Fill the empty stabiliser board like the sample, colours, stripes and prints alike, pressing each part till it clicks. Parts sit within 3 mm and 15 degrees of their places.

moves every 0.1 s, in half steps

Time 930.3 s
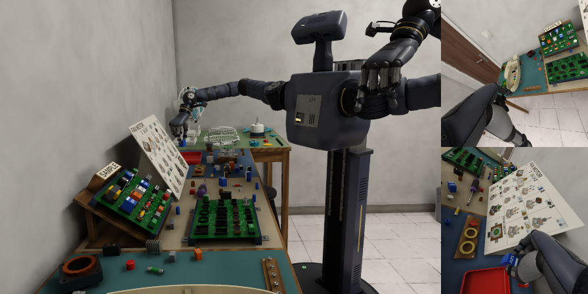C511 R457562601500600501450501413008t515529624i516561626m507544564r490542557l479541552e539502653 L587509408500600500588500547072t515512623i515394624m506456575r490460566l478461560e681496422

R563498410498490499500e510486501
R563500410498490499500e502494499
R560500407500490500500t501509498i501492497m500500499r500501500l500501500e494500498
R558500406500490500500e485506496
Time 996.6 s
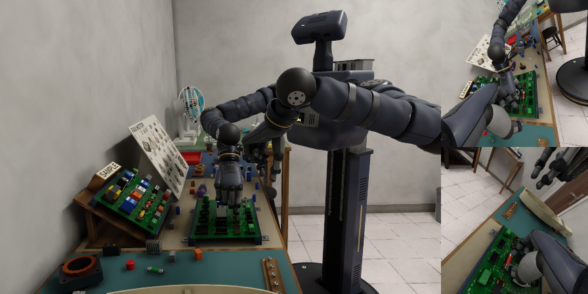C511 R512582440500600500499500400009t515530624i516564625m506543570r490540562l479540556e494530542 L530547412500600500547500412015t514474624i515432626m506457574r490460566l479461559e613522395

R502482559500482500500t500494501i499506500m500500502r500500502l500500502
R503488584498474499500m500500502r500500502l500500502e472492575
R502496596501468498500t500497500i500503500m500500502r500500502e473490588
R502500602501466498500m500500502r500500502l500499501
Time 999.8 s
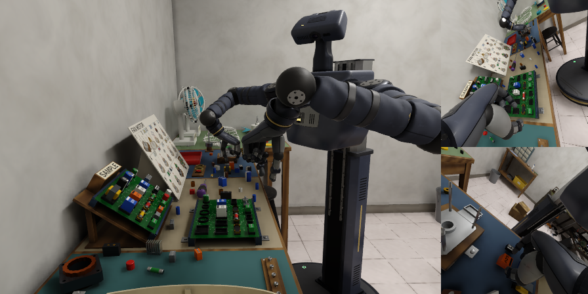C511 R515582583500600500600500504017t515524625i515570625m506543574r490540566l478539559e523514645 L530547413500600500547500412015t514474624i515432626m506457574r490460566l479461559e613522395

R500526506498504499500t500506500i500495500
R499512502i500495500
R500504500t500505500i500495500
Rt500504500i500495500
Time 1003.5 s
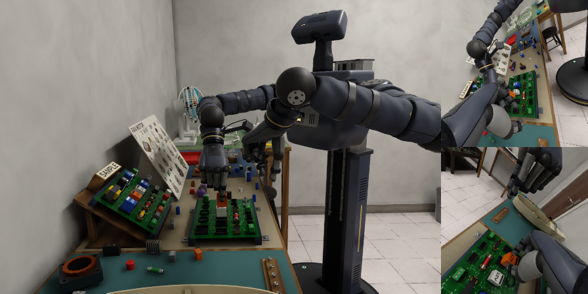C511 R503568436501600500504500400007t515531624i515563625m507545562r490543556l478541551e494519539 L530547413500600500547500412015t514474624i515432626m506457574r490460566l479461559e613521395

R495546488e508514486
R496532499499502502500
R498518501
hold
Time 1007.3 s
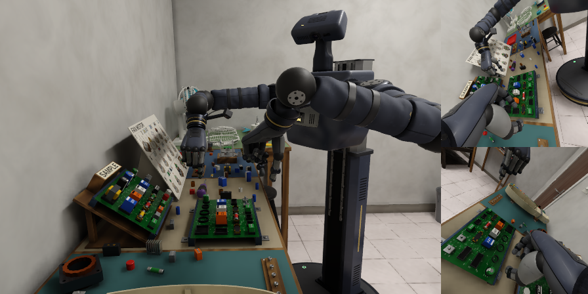C511 R486562470500600499496499400015t515526624i515568625m506544572r490541566l479540558e485514574 L530547413500600500547500412015t514474624i515432626m506457574r490460566l479461559e613521395

R465500588m500500502
R467500580l500499501
R472500569
R479502552
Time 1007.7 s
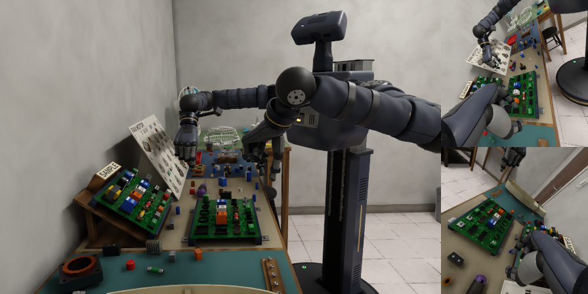C511 R479562488500600499496499400015t515526624i515568625m506544574r490540566l479539559e486515591 L530547413500600500547500412015t514474624i515432626m506457574r490460566l479461559e613521395

R486502535
R493500517
hold
R500498500
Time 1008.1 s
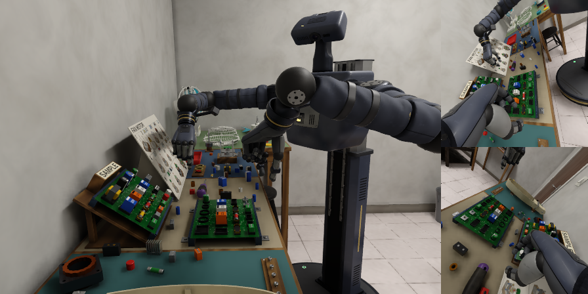C511 R477562492500600500496500400015t515526624i515568625m506544574r490540566l479539560e487516595 L530547413500600500547500412015t514474624i515432626m506457574r490460566l479461559e613521395

hold
B500500499
B500500490
B500500475
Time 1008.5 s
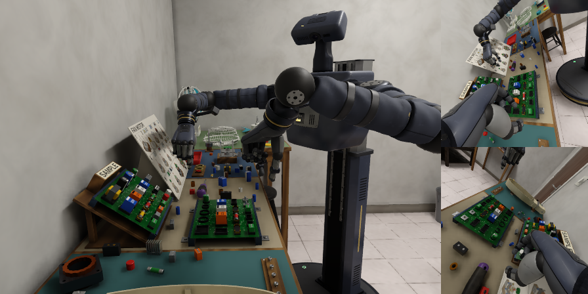C511 R476562494500600500495500400015t515526624i515568625m506544574r490540566l479539560e488516596 L529547413500600500546500411015t514474624i515432626m506457574r490460566l479461559e612521395

B500500457
R496502505 L496500505 B500500445
B500500438
B500500437
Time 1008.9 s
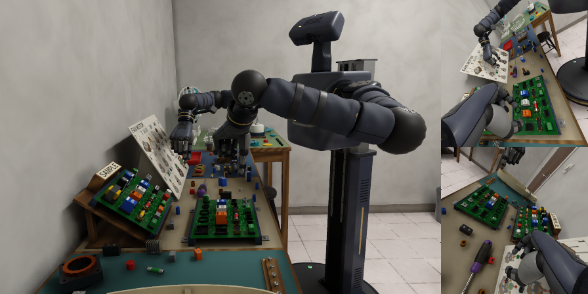C511 R471562516500600500480500402015t515526624i515568625m506544574r490540566l479539560e499516615 L510547428500600500532500405015t514474624i515432626m506457574r490460566l479461559e589521396

R502498501 L500498500 B500500441
B500500451
L502500499 B500500465
R501500496 B500500482
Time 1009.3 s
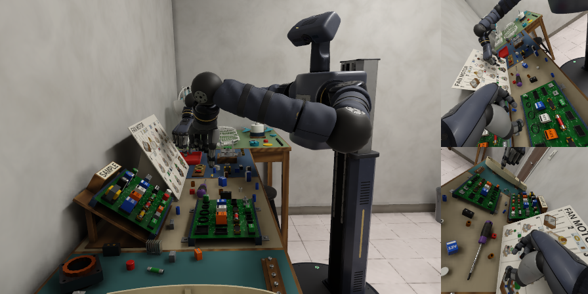C511 R470562536500600500466500406015t515526624i515568625m506544574r490540566l479539560e513516631 L496547444500600500518500402015t514474624i515432626m506457574r490460566l479461559e568521401

L503500497500500500500
L502500494
L501500496
R500500500
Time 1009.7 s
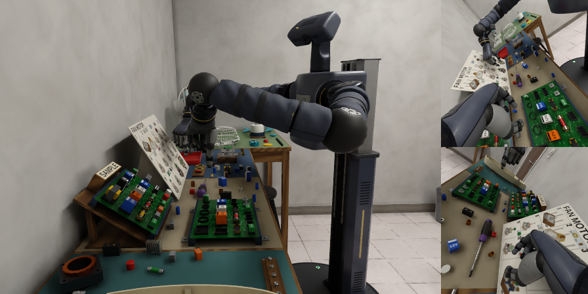C511 R470562538500600500464500407015t515526624i515568625m506544574r490540566l479539560e514516632 L495547445500600500516500401015t514474624i515432626m506457574r490460566l479461559e567521401

hold
hold
hold
R499478502 L490500478500492500500
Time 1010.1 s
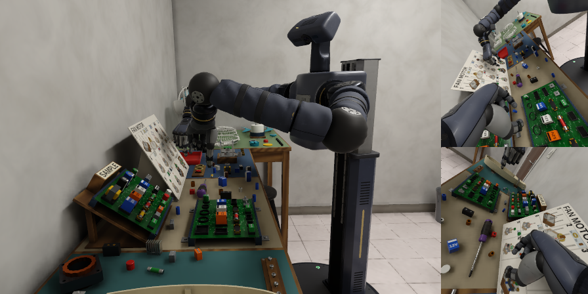C511 R470562538500600500464500407015t515526624i515568625m506544574r490540566l479539560e514516631 L495547445500600500516500401015t514474624i515432626m506457574r490460566l479461559e567521401

R498456508t501499500 L475500455500482500500t501504501i500495500
R489442524 L465498434500474500500t501510501i500490500
R481438545t500499500 L457500417500468500500t501509500
R470454568 L452500412500464500500
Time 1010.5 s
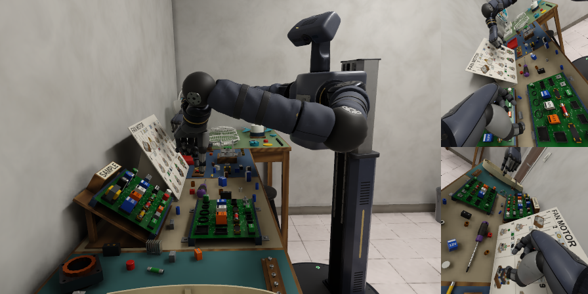C511 R468550543500600500464500407016t515525624i515568625m506544574r490540566l479539560e515512634 L488547431501600500534500406027t515482625i515424626m506457574r490460566l479461559e567521401

R464476583 L451500411499464502500
R464490583e521498529 L449502409498464501500t500501500
R467498572e518498524 L449510409498462499500
R474500555e512500516 L452526412499462502500
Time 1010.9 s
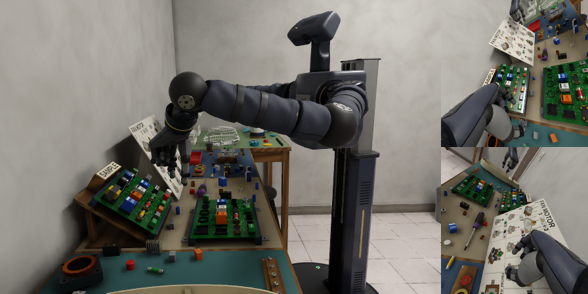C511 R461547559500600499464499407016t515525624i515568625m506544574r490540566l479539560e520511640 L478547413501600500556500417030t515484624i515423626m506457574r490460566l479461559e562519403

R483502539e507502510 L455544418498464501500
R492500521 L462562429498464501500
L468576443498464501500
L475590455498462501500
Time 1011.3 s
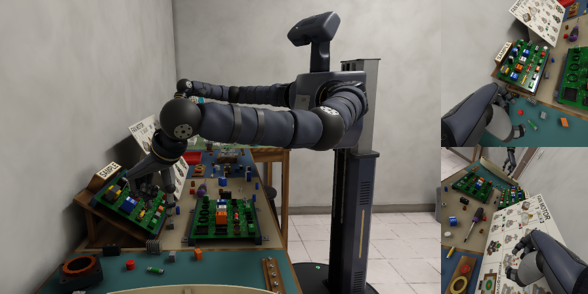C511 R458547566500600500464500407016t515525624i515568625m506544574r490540566l479539560e521512642 L469561395501600500579500439030t515484624i515423626m506457574r490460566l479461559e558522406

L482598468499462502500e509532498
L489594480499466502500
L495584490498470501500
R500500500 L497566497498478501500
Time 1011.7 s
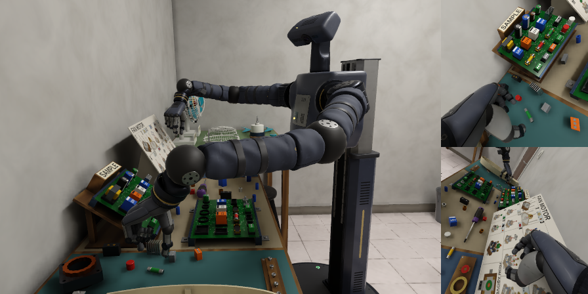C511 R458547566500600500464500407016t515525624i515568625m506544574r490540566l479539560e521512642 L466581390500600500592500462030t515484624i515423626m506457574r490460566l479461559e560529406

L499546498500484500500
L500522500
hold
hold
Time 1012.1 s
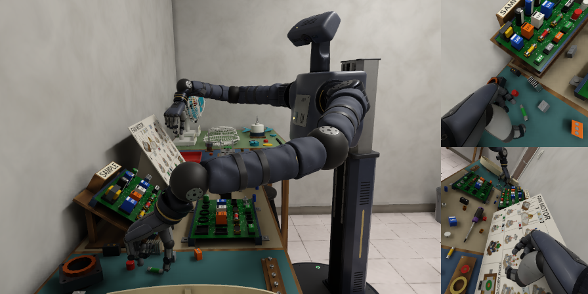C511 R457547566500600500464500407016t515525624i515568625m506544574r490540566l479539560e521512642 L466587389500600500595500469030t515484624i515423626m506457575r490460566l479461559e561532406

L504512509
L504524516498500501500
L503522511
L501512504
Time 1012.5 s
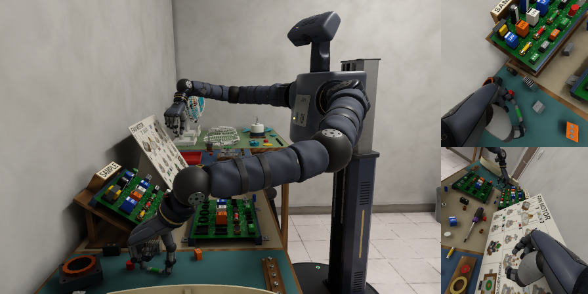C511 R457547566500600500464500407016t515525624i515568625m506544574r490540566l479539560e521512642 L466591391500600499595500469030t515484624i515423626m506457575r490460566l479461559e563534406

hold
hold
L500502500t500495500i500505500
hold
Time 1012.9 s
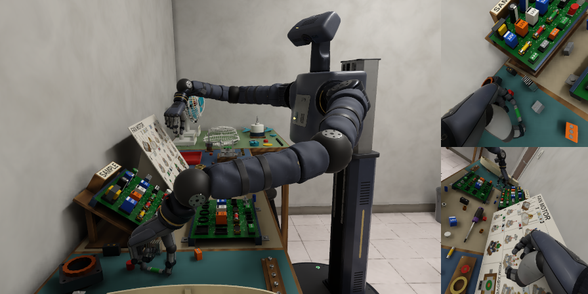C511 R458547566500600500464500407016t515525624i515568625m506544574r490540566l479539560e521512642 L466591392499600499595500469027t515482624i515424626m506457575r490460566l479461559e563534406

Lt500495500i500505500
Lt500496500i500506500
Lt500496500i500506500
Lt500496500i500507500
Lt500499500i500504499
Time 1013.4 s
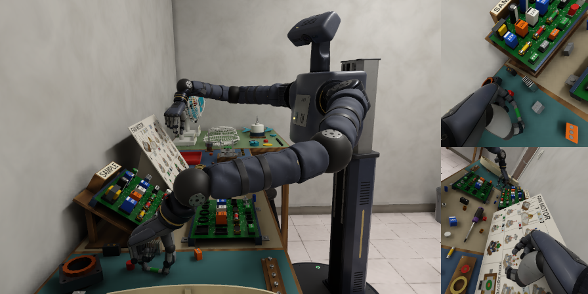C511 R458547566500600500464500407016t515525624i515568625m506544574r490540566l479539560e521512642 L466591392499600499595501469021t515478625i515428626m506457574r490460566l479461559e563534406

Lt500495499i501508498m500500498r500500499l500500499
Lt500493499i501509498m500500497r500500497l500500497
Lt500492498m500500497
Lm500500497r500500497
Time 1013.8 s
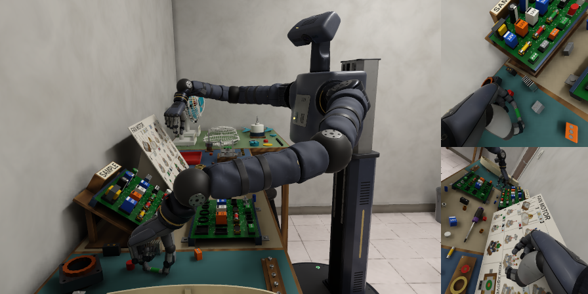C511 R458547566500600500464500407016t515525624i515568625m506544574r490540566l479539560e521512642 L466591392499600499595500469020t515478624i515429625m507457572r490460563l479460557e563534406

Lm500500497r500500497l500500498
Lm500500497l500499498
L501498498500502500500m500500497r500500497l501499498
L502484501500508500500m500500497l500499498
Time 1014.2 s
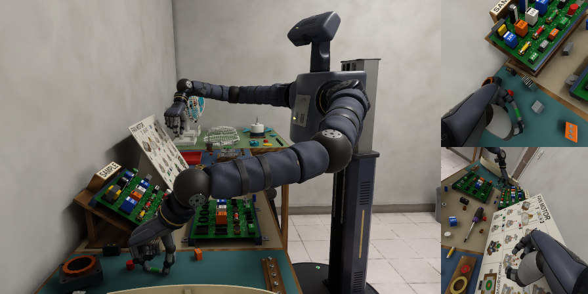C511 R458547566500600500464500407016t515525624i515568625m506544574r490540566l479539560e521512642 L466591391499600499595500468020t515478624i515429625m507457568r490460560l479460555e563534406

L503464505500514500500
L511446513500522500500m500499498r500499498l500499498
L521434527500528500500
L532436540500532500500
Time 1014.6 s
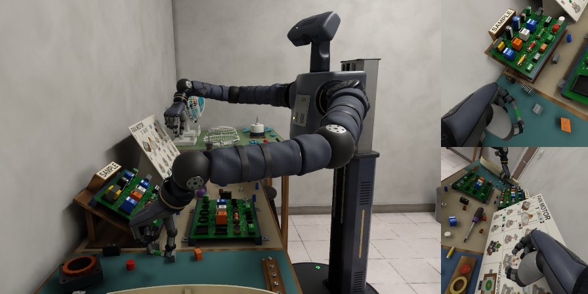C511 R457547566500600500464500407016t515525624i515568625m506544574r490540566l479539560e521512642 L469581395499600499588500453020t515478624i515429625m507456565r490459558l479459552e564530404

L541448553501534498500m500500499r499498499
L547460561501536498500e537484481
L552472567502536501500e535488481
L553482569502534501500e536492483
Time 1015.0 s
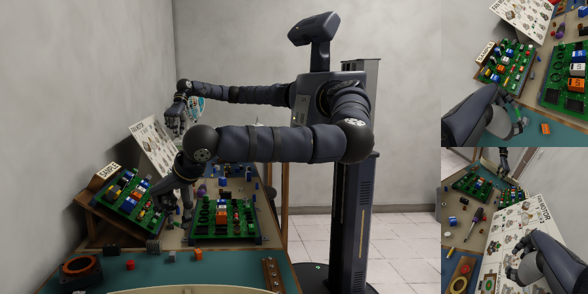C511 R457547566500600500464500407016t515525624i515568625m506544574r490540566l479539560e521512642 L479571408499600499573500431020t515478624i515429625m507456564r490458557l478458552e572527400

L554490572501534498500
L554494572501536498500
L554498572502536499500
L554502572502534499500
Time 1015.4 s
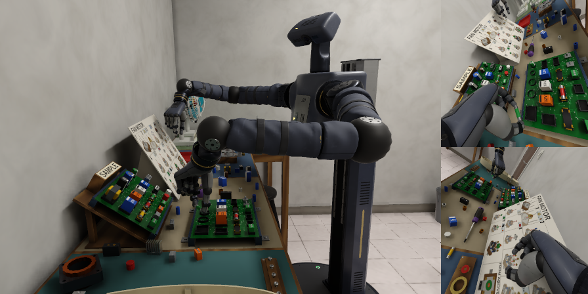C511 R457547566500600500464500407016t515525624i515568625m506544574r490540566l479539560e521512642 L491570424499600499552500414020t515478624i515429625m507456564r490457557l478458552e579526398

L555504570501534498500
L555506570500534500500
L552510571502534501500
L553514569502536499500
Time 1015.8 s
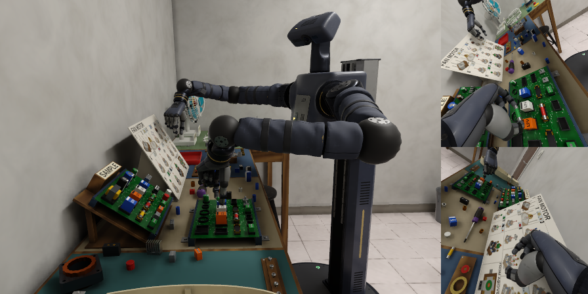C511 R458547566500600500464500407016t515525624i515568625m506544574r490540566l479539560e521512642 L501571438499600499531500405020t515478624i515429625m507456564r490457557l478458552e582527397

L550522566501534498500
L542530556501530498500
L532534542501526498500e495508503
L518532524500518500500
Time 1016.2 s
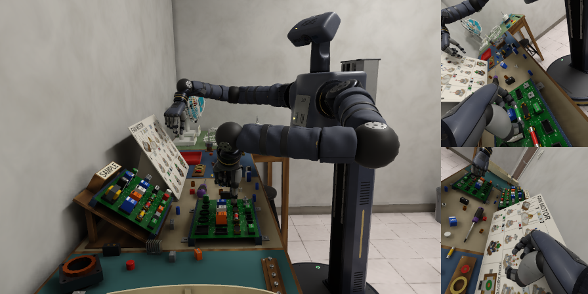C511 R458547566500600500464500407016t515525624i515568625m506544574r490540566l479539560e521512642 L512577452500600500504500400020t515478624i515429625m507456564r490457557l478458552e582529397

L509526511500512500500
L503516503
L500506500502502501500
L500500500
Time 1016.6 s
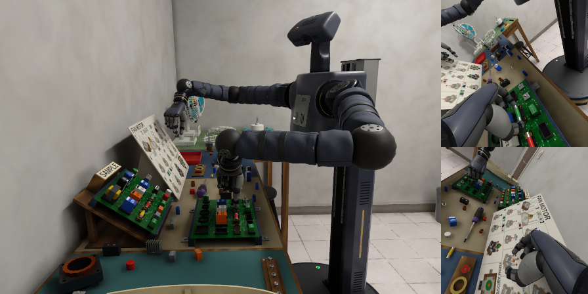C511 R457547566500600500464500407016t515525624i515568625m506544574r490540566l479539560e521512642 L513581454499600500498500400020t515478624i515429625m507456564r490457557l478458552e581530398

L500498500500500500500
hold
L499502502498498499500
L499504504498496499500
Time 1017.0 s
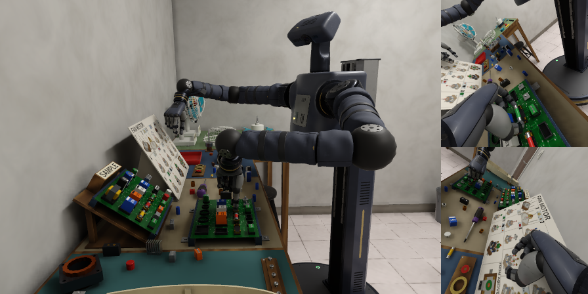C511 R458547566500600500464500407016t515525624i515568625m506544574r490540566l479539560e521512642 L513581454499600500498500400020t515478624i515429625m507456564r490457557l478458552e581530398

L499506504
L501510502
L500510500
hold
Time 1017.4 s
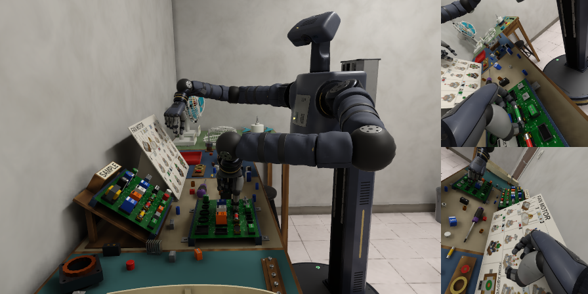C511 R458547566500600500464500407016t515525624i515568625m506544574r490540566l479539560e521512642 L513583454500600499500499400020t515478624i515429625m507456564r490457557l478458552e581531398

hold
L502500501
hold
hold
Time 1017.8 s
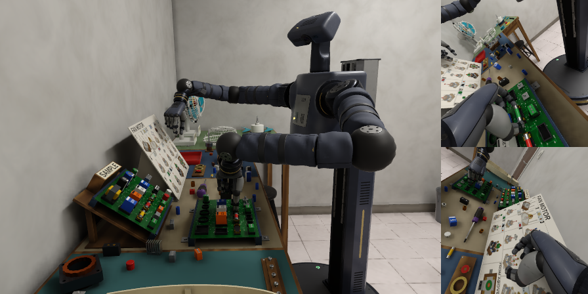C511 R458547566500600500464500407016t515525624i515568625m506544574r490540566l479539560e521512642 L513583454500600499500499400020t515478624i515429625m507456564r490457557l478458552e581531398

Lt501494499i501506499
Lt500498500i500502500
Lt500501500i500499500
Lt500502500i500498500
Lt500503500i500497500
hold
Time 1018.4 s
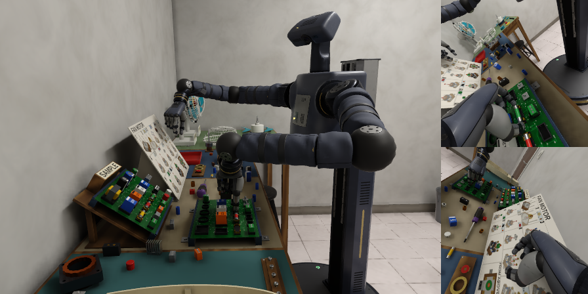C511 R457547566500600500464500407016t515525624i515568625m506544574r490540566l479539560e521512642 L513583454500600499500499400025t515481624i515426626m507456564r490457557l478458552e581531398

Lt500501500i500498500m500500502r500501502l500501501
Lm500501505r500500503
L500498500m500500506r500500504l501502503
L498490499m500500506r500500504l501502504
L498480499m500500505r500500503l500501505
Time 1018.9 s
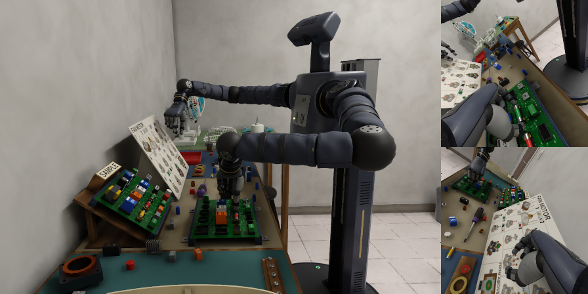C511 R458547566500600500464500407016t515525624i515568625m506544574r490540566l479539560e521512642 L513582454500600499500499400026t515481624i515425626m507456571r490458561l479461555e581531398

L498480499r500500502l500500504
L500488500t500496500i500506500r500502504l500500503
L499496502t500489500
Li500506500r500501502
